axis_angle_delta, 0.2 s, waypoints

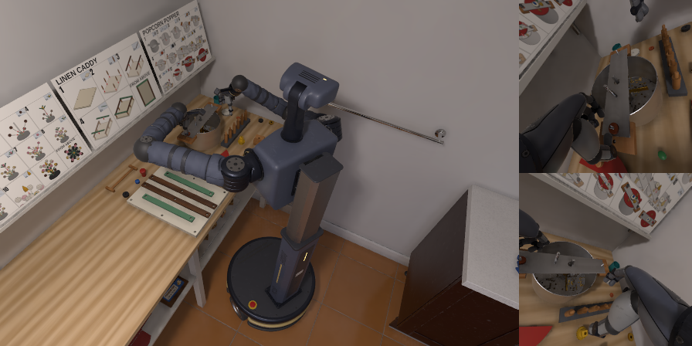R 580 -50 1094, 0 0 -100, 100 -9 0, 82, tips 15 -2 124, 24 95 125, 6 96 126, -10 40 66, -21 39 60. L 619 157 1007, -3 1 -100, -89 46 3, 19, tips 17 -23 106, 17 -71 108, 6 -43 74, -10 -40 66, -22 -39 60. Base. Camera -547 626 2090, 51 -42 -75, -58 -81 7

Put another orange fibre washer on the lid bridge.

right position: -0.1 0.0 -0.1; gripper: 8.2; thumb: 0.0 0.0 0.0; middle: 0.0 0.0 0.0; ring: 0.0 0.0 0.0; little: 0.0 0.0 0.0
left position: 0.0 0.0 2.9; rotation: 0.76 0.49 -0.42 0.1; gripper: 2.0; thumb: 0.0 0.0 0.0; index: 0.0 -0.1 -0.1; middle: 0.0 0.0 0.0; ring: 0.0 0.0 0.0; little: 0.0 0.0 -0.1
base: 0.0 0.0 0.0
